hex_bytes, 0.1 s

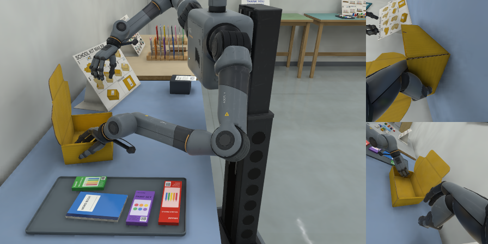R -335 416 1295, -9 98 -15, -54 -17 -83, 40, tips 17 19 124, 26 75 125, 6 75 125, -15 75 121. L -354 585 928, -73 64 -24, 28 -5 -96, 4, tips 17 -41 122, 25 -61 123, 6 -61 123, -14 -62 120. Base. Camera 1470, 0 44 90, 100 0 0

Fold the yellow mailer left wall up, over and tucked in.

80080080080080080096D800800800800800800800800800800800800800800800800800800F107E58A483B8007BD80E8007AA82180D7E4802800800800
